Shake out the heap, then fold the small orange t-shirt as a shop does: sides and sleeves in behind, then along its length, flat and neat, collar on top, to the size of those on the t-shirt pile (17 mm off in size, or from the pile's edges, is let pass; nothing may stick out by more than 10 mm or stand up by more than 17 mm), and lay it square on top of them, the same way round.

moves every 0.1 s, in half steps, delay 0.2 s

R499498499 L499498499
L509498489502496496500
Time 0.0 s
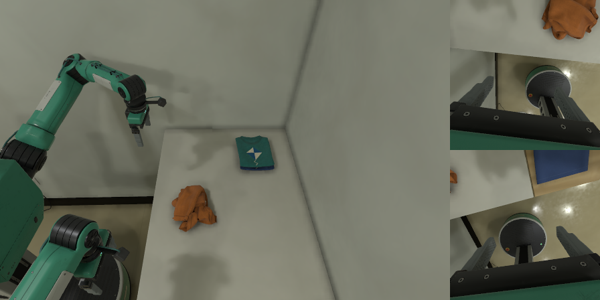C547 R423693310501600499497500400110e393651223 L425683434500600499498499400110e351646490

L526500478503492489500
R497500497 L546502461503486480500
L565504449503480475500e546486473
L572506442505478470500e553484466
L576506441506476469500e552474459
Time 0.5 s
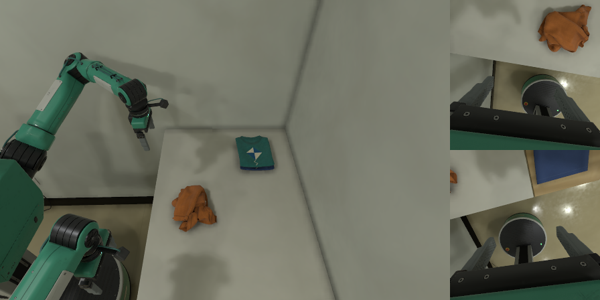C547 R423693310501600499497499400110e394652223 L434684427513599502508501400110e357642486

L575504442506476469500e552468453
L575502442504476469500e552468447
L563502450502480473500
L545500463503486480500
L524500479502492487500
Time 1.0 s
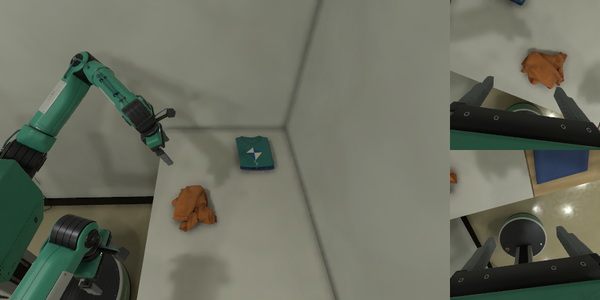C547 R423693309501600499498499400110e393652223 L455686412536592512530501405110e370635473

L509498492
L500498500500500497500
hold
L497498500500500500460
L497498497501504501460
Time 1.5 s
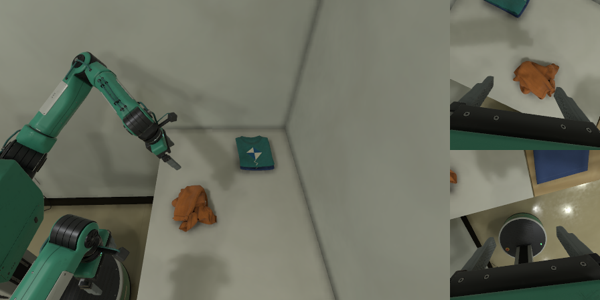C547 R423693310501600499498499400110e393652223 L458686409541590514533500406110e373634471

L499498493503512503460
L497500489504520504480
L497502486503526506500
L496504484504530507500e509504497
L496506484505532509500e510502496
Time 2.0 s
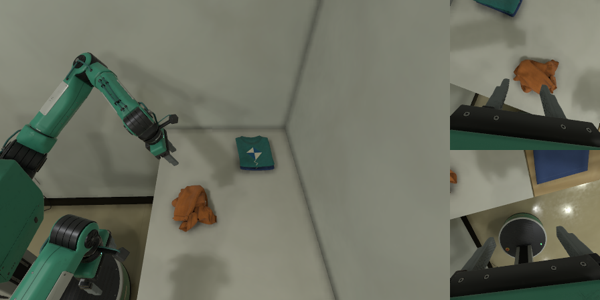C547 R423693310501600499497500400110e393652223 L458686407540591511520503402056e373635471

L495508483505532509500e513508496
L496510482505532509500e514510495
L498512483505534509500e514510495
L498514483505534509500
L496516482504532507500
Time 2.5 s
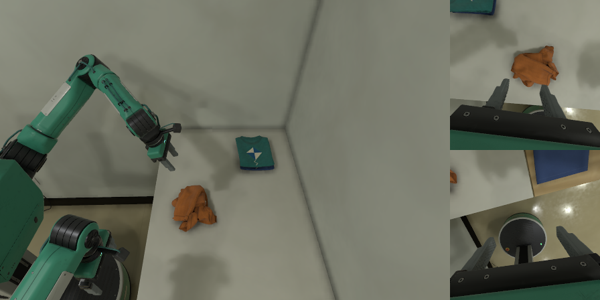C547 R423693310501600499497499400110e393652223 L458689403535594504489509401056e376636470

L495518483504532507500
L495518483505532509500
L496522484505532509500
L498524483505532509500e520510489
L495526483505532509500e519508488
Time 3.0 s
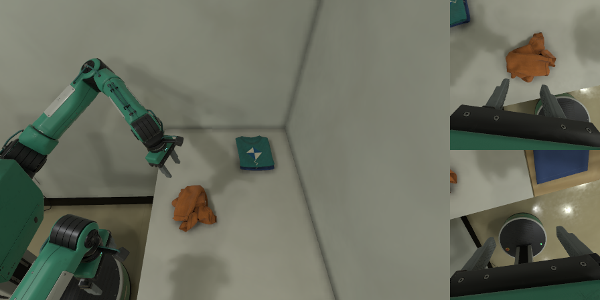C547 R423693310501600499497499400110e393651223 L457695398528596499458511410056e380640469

L495526483505532509500e520512489
L496528484505532509500e523516489
L495528483504532507500e523514486
L495530483504532507500
L495532483505532509500
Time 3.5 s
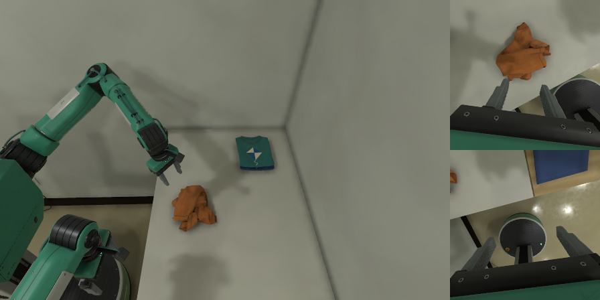C547 R423693310501600499498499400110e393651223 L457703394519598496432511427056e385643466

L496534484505532509500
L496536484505532509500
L496536484505534509500
L495538483505534509500e524514479
L493540484505532509500
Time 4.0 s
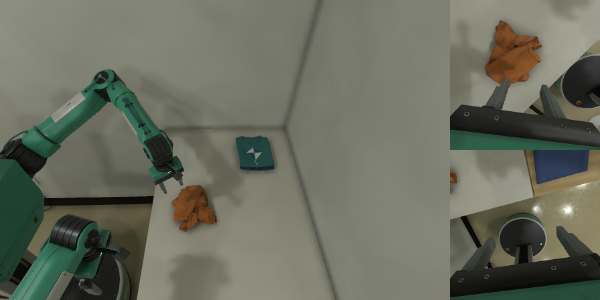C547 R423693310501600499497499400110e393651223 L456713389510599497412507453056e391648463

L496540484504532507500
L496540484504532507500
L496544484504530507500
L496548484504530507500
L497558486503526503500e524526479
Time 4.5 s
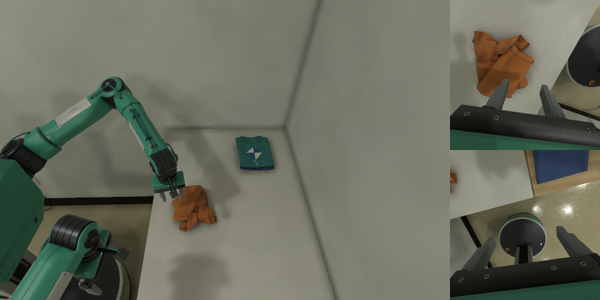C547 R423693310501600499497499400110e393651223 L455725385502600499402502482056e397653458

L497566486501522501500e522528482
L496562487500516500500e520532486
L499552490499512499500e516528490
L497532494499508499500
hold
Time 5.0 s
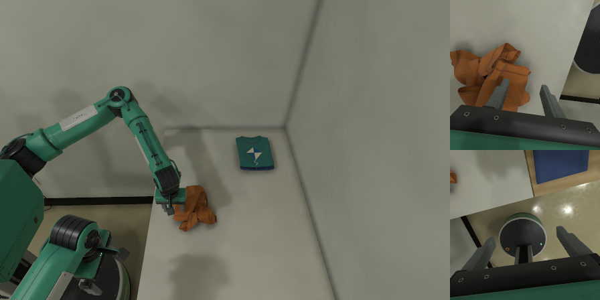C547 R423693309501600500498500400110e393651223 L455741381500600500400500501056e402660454

L497500500
hold
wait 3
L497496500
hold
hold
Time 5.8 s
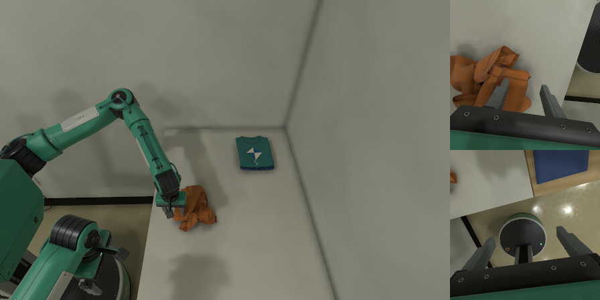C547 R423693309501600500497500400110e393651223 L455743381500600500400500502056e402661454

hold
L497502500
L497506500
L497508500
L499510499
L499510499
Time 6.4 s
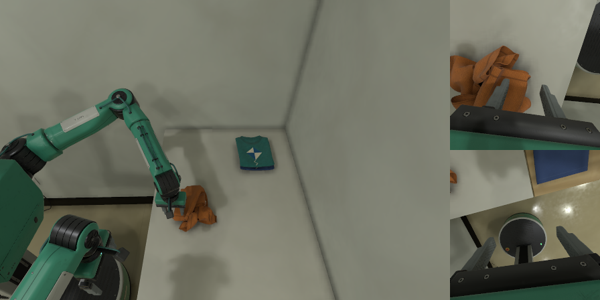C547 R423693309501600500497500400110e393651223 L455744381500600500400500502056e403661454

L499510499
L499508501
L499508501
L497510500
L499510499
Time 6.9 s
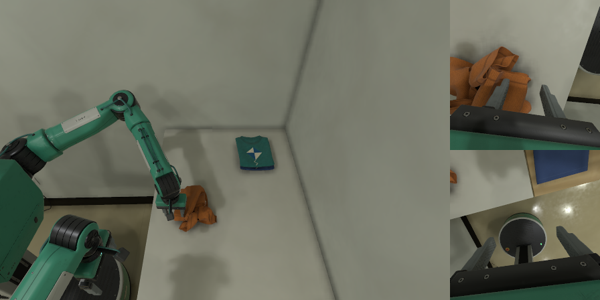C547 R423693309501600499497500400110e393651223 L455747381500600500400500502056e403663454

L497510500
L497510500
L499510501
L500508500
L499508499
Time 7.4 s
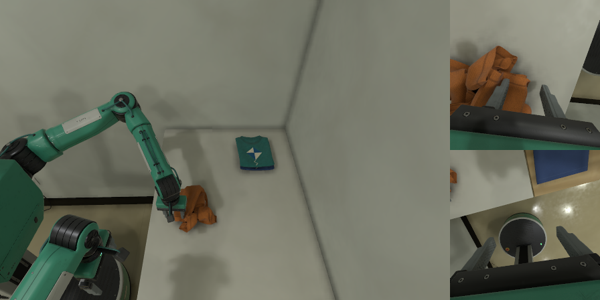C547 R423693309501600499497500400110e393651223 L455751381500600500400500502056e404665454

L497510500
L497510500501500501500
L499510501e504502493
L500510500
L499508499
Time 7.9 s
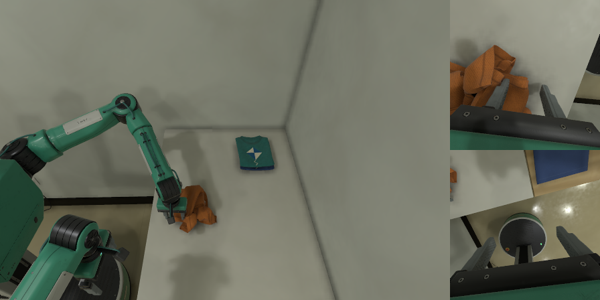C547 R423693309501600499497500400110e393651223 L455754381500600501400500502056e405666453

L497510500
L497510500
L497508500
L499498501
L499498501
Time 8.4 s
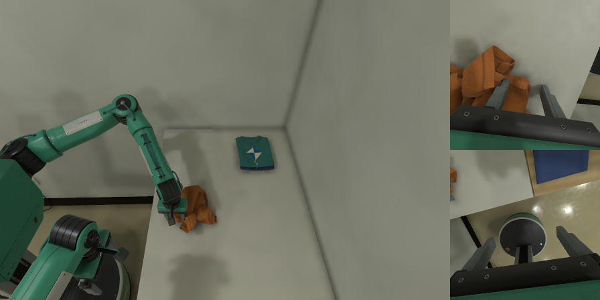C547 R423693309501600500498500400110e393651223 L455755381500600501400500502056e405667453

hold
hold
L497500500
hold
L497500500500500500460
L497500500500500500460
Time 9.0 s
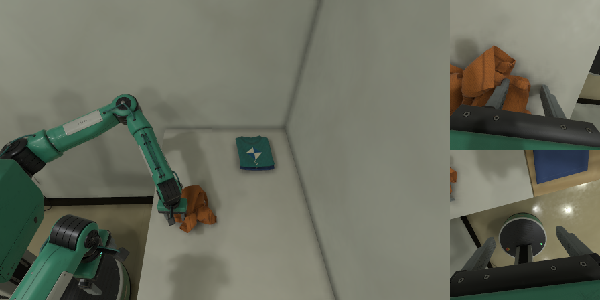C547 R423693309501600500498500400110e393651223 L455755381500600501400500502056e405666453

L497500500499500501460
L496500501499500501490
L496502501500500500494
L499502501500500500491
L499500501500500500493
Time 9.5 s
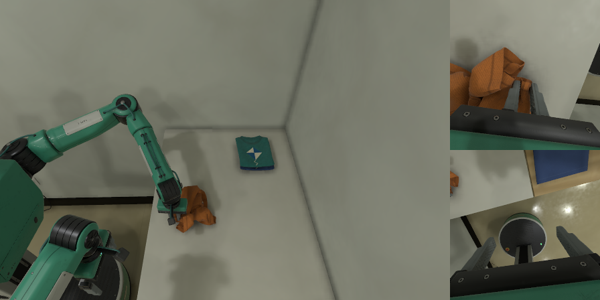C547 R423693309501600500497500400110e393651223 L455755381500600500400500502013e405667453

L499500501500500500495
hold
hold
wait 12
L499480501
L500458506
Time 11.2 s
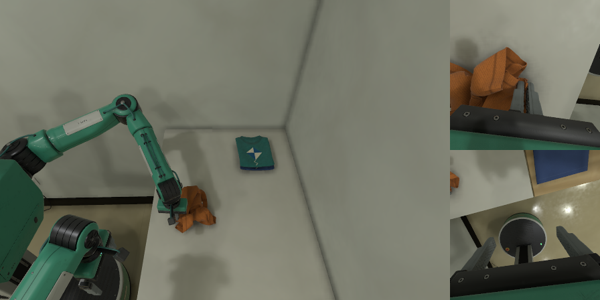C547 R423693309501600500497500400110e393651223 L455755381500600500400500502005e405667453

L501436507
L503422509e489466503
L504412507e487460501
L504408507e487464501
L503408506e489466500
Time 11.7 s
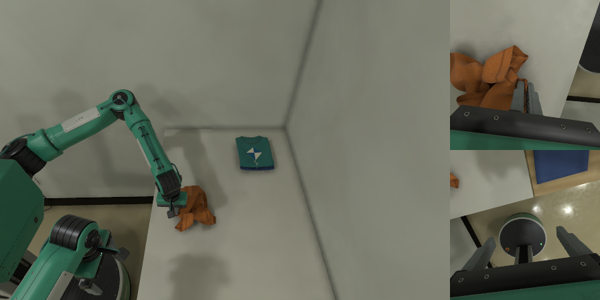C547 R423693310501600499497499400110e393652223 L456740383500600500400500502005e401659455

L503410506e489466497
L504410504e492468494
L504410504e492468491
L504408504e492468489
L503408503e493468487
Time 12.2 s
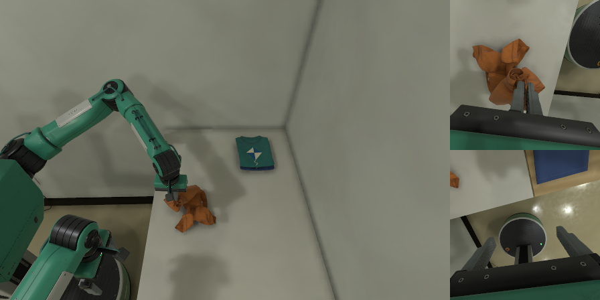C547 R423693310501600499498500400110e393651223 L457716384500600500400500502005e397649456

L504410502e493468484
L504410502e496470482
L504416502e496472482
L503424500e498474480
L500440500e499480482
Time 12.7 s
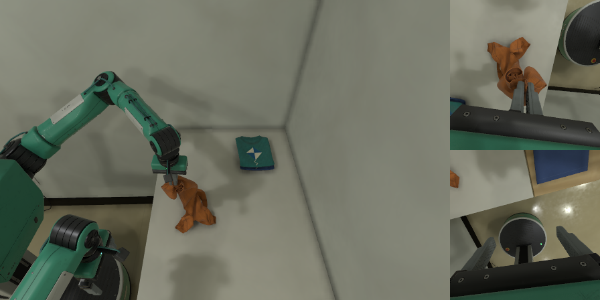C547 R423693309501600499497499400110e393651223 L459691385500600500400500502005e394640453

L500456500
L500476500
hold
hold
L497498500
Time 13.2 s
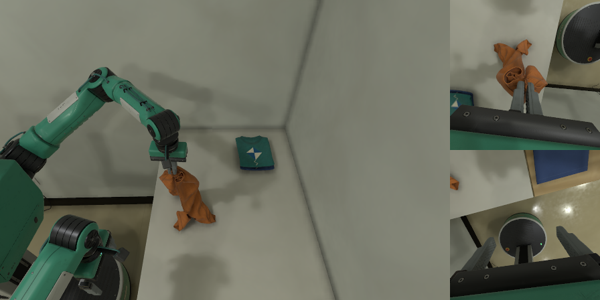C547 R423693309501600500497500400110e393651223 L460680385500600500400500502005e393637450

hold
hold
hold
R497496500 L497496500
R497488500e501492501 L497488500e504492496
R497478500e501482501 L497478500e504482496
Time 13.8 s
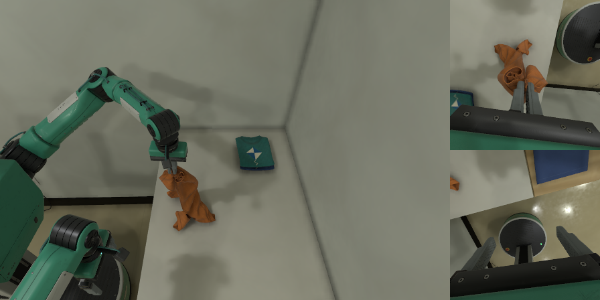C547 R423693309501600499498500400110e393651223 L460679385500600500400500502005e393637450

R497470500e503474500 L497470500e504472496
R497464500e503466500 L497462500e504466496
R499454499e501460501 L497452500e504460496
R497446500e503456503 L497446500e504458493
R497448500e503458503 L497448500e504458493
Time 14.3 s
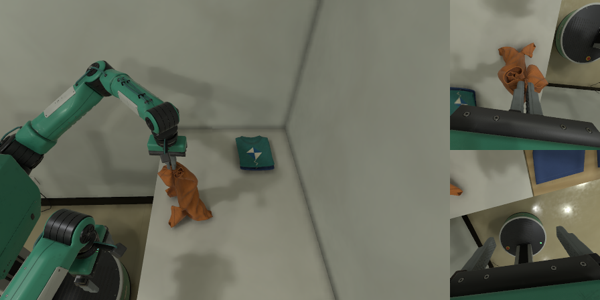C547 R423684309501600499498500400110e393643223 L460671385500600500400500502005e393628450

R497454500e503460503 L497452500e504458493
R499456499e501460501 L497456500e503460494
R500460500e501462501 L497460500e504462496
R499458501e503462503 L497458500e506464494
R497460500e503464503 L497458500e506464494
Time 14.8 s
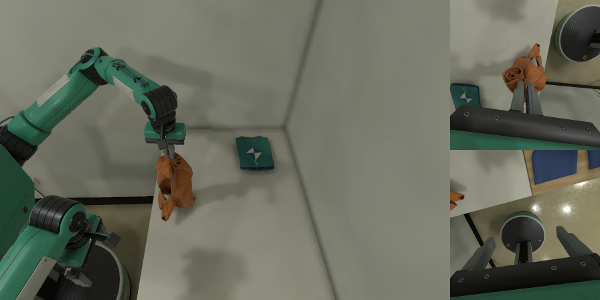C547 R423671309501600500497500400110e393631223 L460658385500600500400500502005e393616450

R497460500e503464500 L497460500e506464494
R497462500e503464500 L497462500e504462496
R497458500e501462501 L497458500e504462496
R497458500e501462501 L497458500e506462494
R497460500e503464500 L497460500e506462494
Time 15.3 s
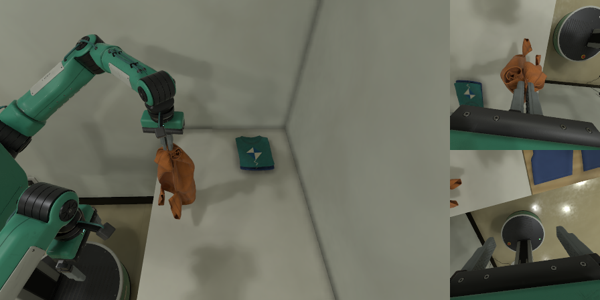C547 R423661310501600500497500400110e393620223 L460647385500600500400500502005e393606450

R497460500e503464500 L497458500e506462494
R499456499e501462501 L497456500e506462494
R497458500e501462501 L497458500e506462494
R497460500e501462501 L497458500e506462494
R497460500e503464503 L497458500e506462494
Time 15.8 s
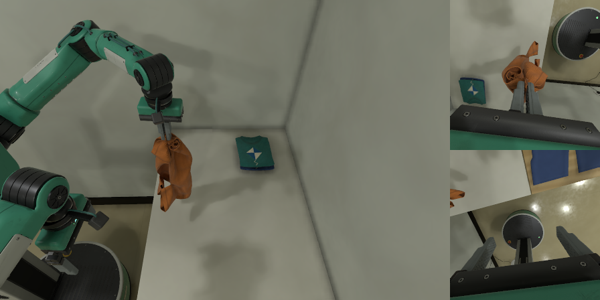C547 R423649309501600500497500400110e393609223 L460636385500600500400500502005e393595450

R497460500e504464502 L497460500e506464494
R497458500e503462503 L497458500e506462494
R497458500e501462501 L497458500e504462496
R497460500e501464501 L497458500e506462494
R497460500e503464500 L497460500e506464494
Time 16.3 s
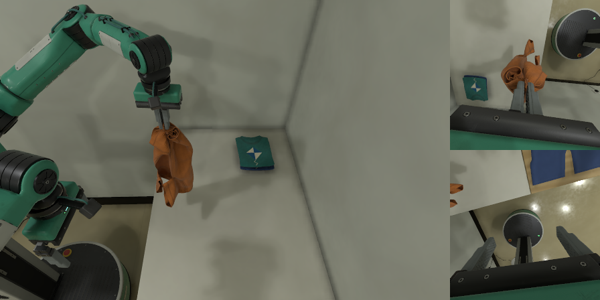C547 R423639310501600500497500400110e393598223 L460626385500600500400500502005e393584450

R497464500e503464500 L497464500e506464497
R497472500e503468500 L497470500e506466497
R497480500e503480500 L497480500e506478497
Re503494500 L497490500
hold
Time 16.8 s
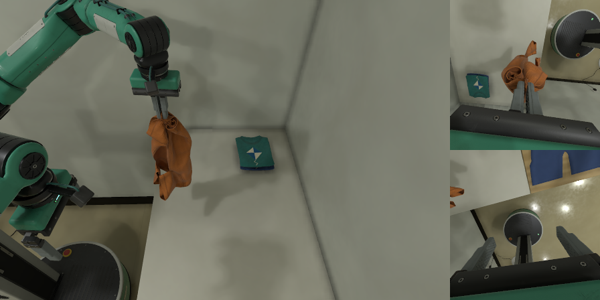C547 R423630310501600500497500400110e393589223 L460617385500600500400500502005e393574451

hold
hold
hold
hold
hold
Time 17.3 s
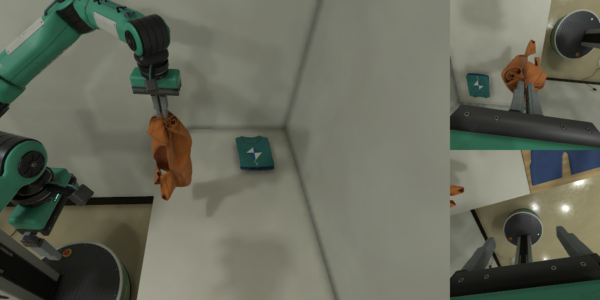C547 R423630309501600500497500400110e393589223 L460617385500600500400500502005e393574451

hold
hold
hold
hold
hold
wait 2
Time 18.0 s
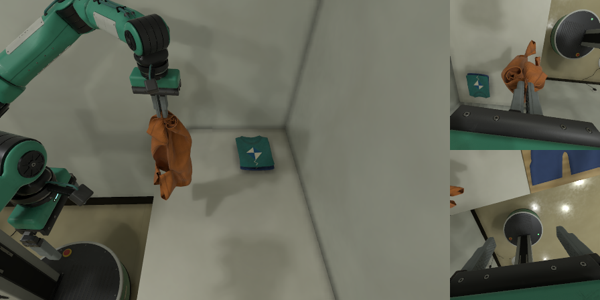C547 R423630310501600500497500400110e393589223 L460617385500600500400500502005e393574451

hold
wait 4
Re497490503
Re486468503
Re477450505
Re474442508
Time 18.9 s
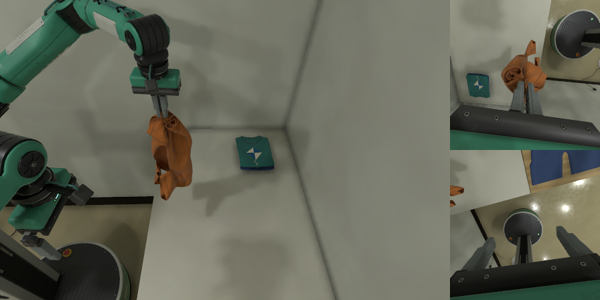C547 R424630309501600499498499400110e392586223 L460617385500600500400500502005e393574450

Re473442512
Re471442514
R497498500e470442518
Re471444522
R500502503503500500460e480460519 L496496498
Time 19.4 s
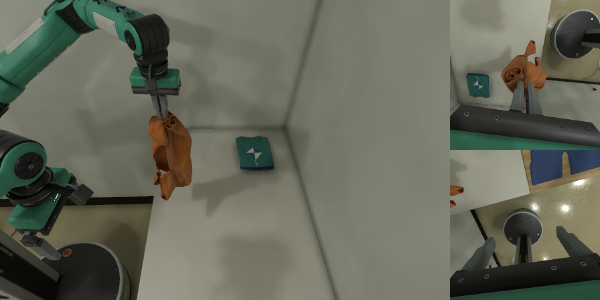C547 R423630309501600499498499400110e383569226 L460617385500600500400500502005e393574450

R508516514509498497460e504500504 L494492497500498500500
R516532526517496495460 L494490494
R526548536524494493464 L496488493500498500500
R532554542528494492500 L495484491500496500500
R533556546530492491500 L492482491501496499500
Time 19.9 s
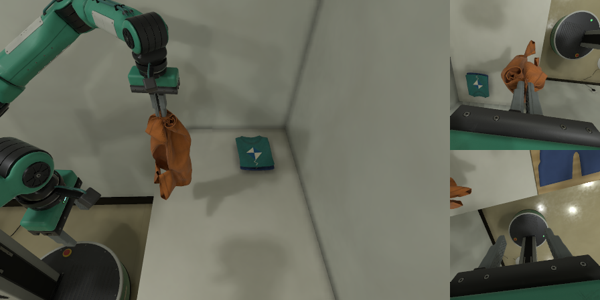C547 R427637315503599511501511401070e384570226 L459616385500600500400500501005e393573450

R536556549531492489500e531554492 L489480491501496499500
R539556549533494488500e530556494 L489480491500496500500
R540554548533494485500e530562494 L492482491500496500500
R539552546531494484500e528564495 L492482491500496500500
R540550545531494484500e527564496 L492482491500496500500
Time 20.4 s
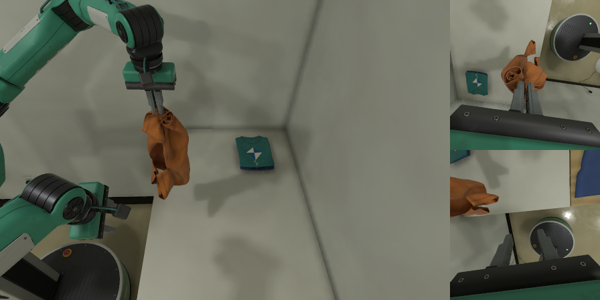C547 R438653328511592539510538408044e392584224 L458611382500600500400500497005e393571448

R539546543531494484500 L492482491500494500500
R536544540530494482500 L492480491500494500500
R535540539529496481500 L492480491500496500500
R533536537529496481500 L492482491500496500500
R532534539529496478500 L492484491500496500500
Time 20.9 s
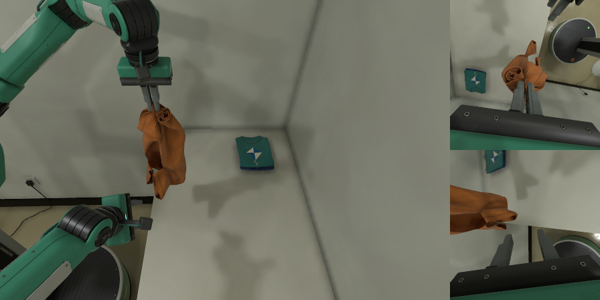C547 R449666339520575563523559422044e398601224 L457606380500600500400500493005e392569446

R532532536529498478500 L492482491500496500500
R529530533529498478500 L490482493500496500500
R526528530527498477500e513560510 L490482493500496500500
R522524529526498475500 L492482491500496500500
R519520529525498476500e508570511 L492480491500494500500e503498489
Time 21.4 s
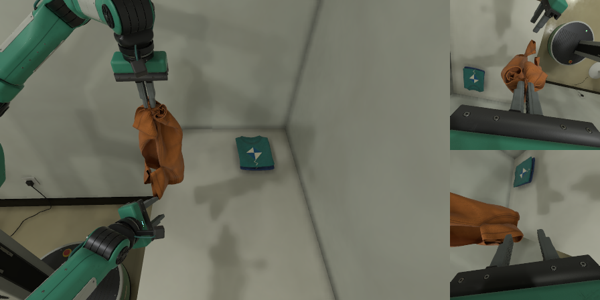C547 R457675349530551580538571441044e402617225 L455602377500600500401500489005e392567444

R516518526525500476500e501592507 L492480491e497488486
R512516524526500475500e490610504 L492482491501496499500
R507514521526502475500e487612507 L492482491501496499500
R504512521523502475500e487596512 L492482491500496500500
R501508521523502475500e488580520 L492482491500494500500
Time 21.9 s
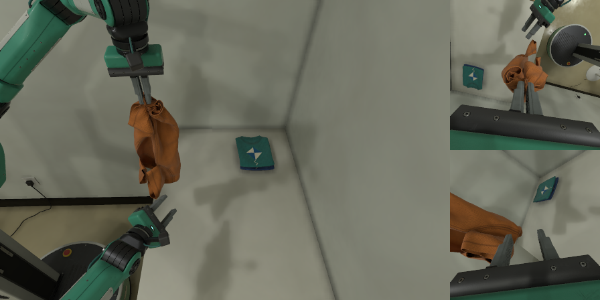C547 R462681356538524589555572458044e401642227 L454598375500600501401500485005e391564442

R497508520525502474500 L490484493
R495506515525502474500 L492482491500496500500
R495506513523504475500 L492482491500496500500
R491502511523504475500 L492482491500496500500
R484502510523504475500 L492482491499494499500
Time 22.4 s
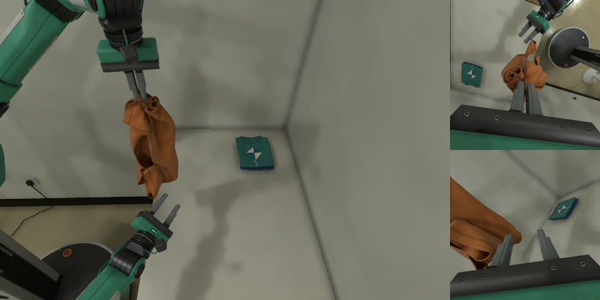C547 R463683361541494591571564472044e398660232 L452593373500600501402500481005e390561439

R480500508523506475500 L492480491
R477500505523506475500 L490480493500496500500
R473500504523506475500 L490482493500496500500
R469500502523506475500 L492484491500496500500
R466500499525508476500 L492482491500494500500
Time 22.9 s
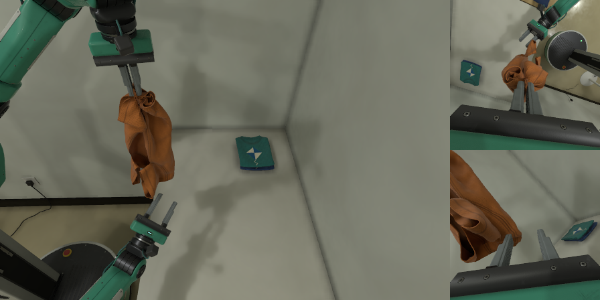C547 R457684363540465585584551481044e394674238 L451589371500600500403500477005e390560437

R463498496523508478500 L492482491
R462500495522506479500 L493484493501496499500
R465498495519506482500 L493486493501496499500
R470498495514506486500 L494488494
R478498494513504490500 L496490496500498500500
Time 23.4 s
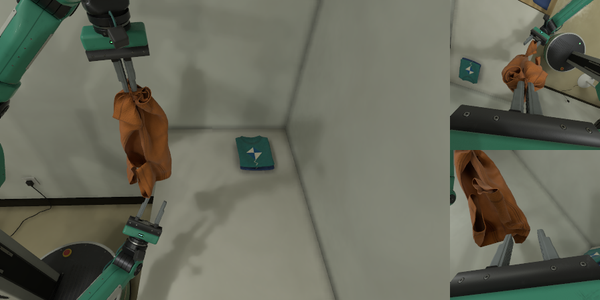C547 R448684362536441573592537485044e388685244 L449585369500600501404500473005e389558435

R486500497 L496494498e500496492
R494498500 Le499496493
hold
L496498498
hold
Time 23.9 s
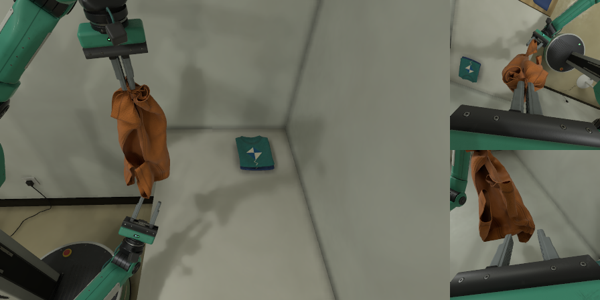C547 R445684361534436569593534485044e387688246 L449584368500600501404500472005e388557434

hold
hold
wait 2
R496496501
hold
hold
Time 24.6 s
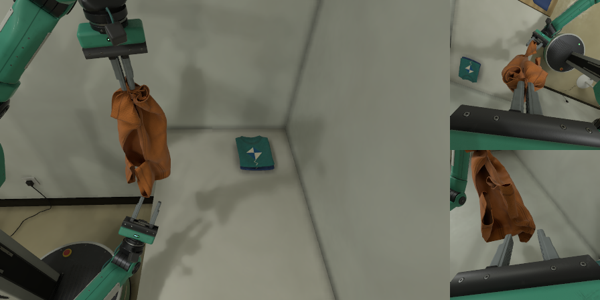C547 R445684361534436569593534485044e387688246 L449584368500600500404500472005e388557434

L494498500
hold
hold
hold
hold
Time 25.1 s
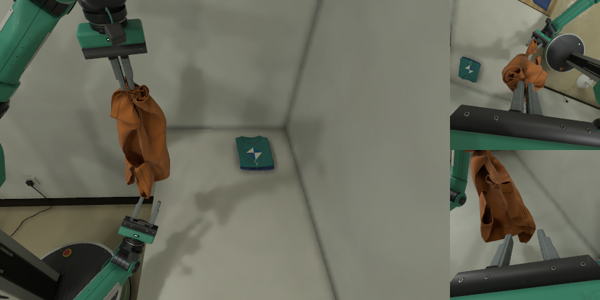C547 R445684361534436569593534485044e387688246 L449584368500600500404500472005e388557434

hold
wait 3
R501490507
R507480519
R512470527
R515464533e525484526
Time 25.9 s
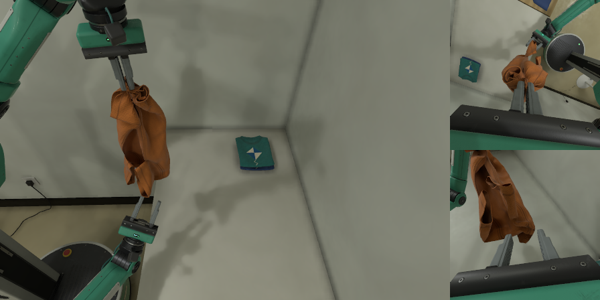C547 R446683363534436569593534485044e388687247 L449584368500600501404500472005e388557434

R516460537499500499500e526482530
R516460537
R515460536
R513462534
R511470529
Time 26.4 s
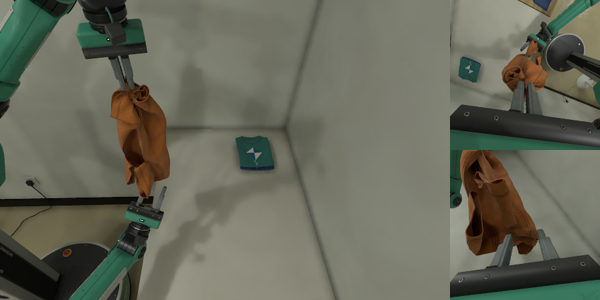C547 R450673372534436569593533485044e393684254 L449584368500600500404500472005e388556434

R507478519
R503488509
hold
hold
hold
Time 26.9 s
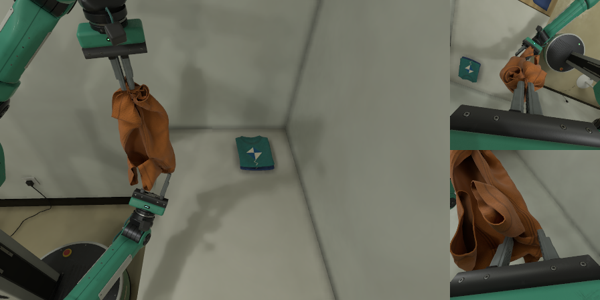C547 R453668378534436569593533485044e395683258 L449584368500600500404500472005e388556434

hold
hold
hold
hold
hold
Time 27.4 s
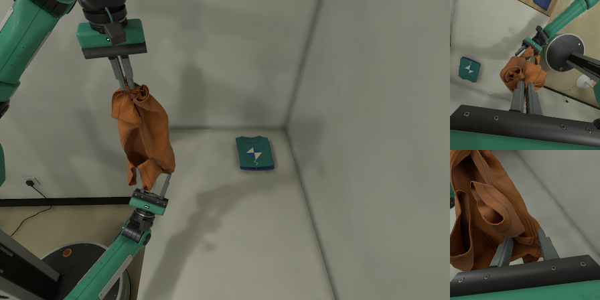C547 R453668378534436569593533485044e395683258 L449584368500600500404500472005e388556434

hold
hold
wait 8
R500496506501498499508
R503494514
R504494518
